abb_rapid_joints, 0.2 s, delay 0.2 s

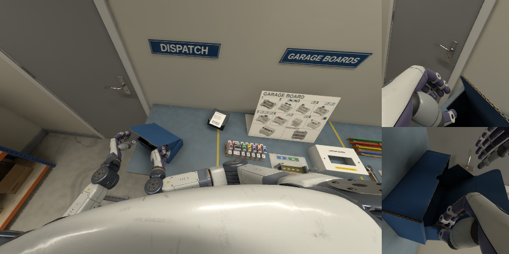R joints 25 -1 -94 87 -45 -94 27, 400 80 118, 65 -60 -47, 70 71 7, 0, tips 15 39 124, 23 52 125, 7 53 125, -11 43 56, -22 42 51. L joints -24 37 -12 115 -44 -21 139, 473 255 177, 66 -58 -47, -72 -66 -20, 32, tips 15 -24 124, 21 -70 126, 4 -73 125, -12 -72 121, -27 -72 109. Torso joints 913. Base. Head -8 57. Camera 119 -9 761, 54 -7 -84, -13 -99 0
T_ROB_R: MoveAbsJ [25.2,-0.6,-94.5,87.2,-45.0,-94.5,26.7], vmax, fine, tool0;
T_ROB_R: g_MoveTo 0.0;
T_ROB_R: Set_thumb [15.1,39.4,124.3];
T_ROB_R: Set_index [23.5,51.8,125.5];
T_ROB_R: Set_middle [7.0,53.0,124.8];
T_ROB_R: Set_ring [-10.5,43.1,55.7];
T_ROB_R: Set_little [-22.1,42.2,50.6];
T_ROB_L: MoveAbsJ [-23.8,37.1,-12.4,114.9,-44.4,-21.2,138.7], vmax, fine, tool0;
T_ROB_L: g_MoveTo 31.9;
T_ROB_L: Set_thumb [14.7,-24.5,124.2];
T_ROB_L: Set_index [20.7,-70.2,125.6];
T_ROB_L: Set_middle [4.0,-72.5,125.1];
T_ROB_L: Set_ring [-12.3,-71.9,121.5];
T_ROB_L: Set_little [-27.4,-71.5,109.3];
Set_torso [912.7];
Set_base [0.0,0.0,0.0];
Set_head [-7.5,56.8];

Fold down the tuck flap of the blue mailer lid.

T_ROB_R: MoveAbsJ [25.2,-0.7,-94.4,87.0,-44.8,-94.5,26.7], vmax, fine, tool0;
T_ROB_R: Set_thumb [17.2,57.1,117.5];
T_ROB_R: Set_index [21.9,45.5,123.1];
T_ROB_R: Set_middle [5.5,46.2,120.8];
T_ROB_R: Set_ring [-10.7,43.4,55.5];
T_ROB_R: Set_little [-21.4,41.3,51.2];
T_ROB_L: MoveAbsJ [-33.4,31.6,0.4,120.9,-64.3,-0.1,132.6], vmax, fine, tool0;
T_ROB_L: g_MoveTo 30.1;
T_ROB_L: Set_thumb [14.7,-24.6,124.3];
T_ROB_L: Set_index [20.7,-69.6,125.7];
T_ROB_L: Set_middle [4.0,-70.1,125.6];
T_ROB_L: Set_ring [-12.3,-69.8,122.0];
T_ROB_L: Set_little [-27.2,-72.1,109.3];
Set_base [0.0,0.1,0.0];
Set_head [-7.4,56.8];
